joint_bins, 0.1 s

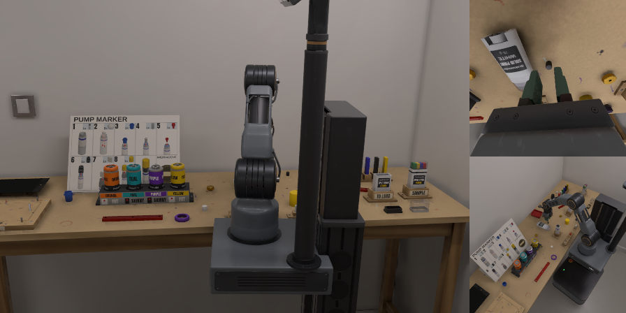R joints 95 31 102 0 47 -12, 17 -462 66, 0 0 -100, -99 -11 0, 24. Torso joints 492. Base. Camera 131 1247 647, -1 -96 -29, -100 1 1

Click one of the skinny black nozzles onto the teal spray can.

129 132 130 128 123 127 66 128 128 128 128
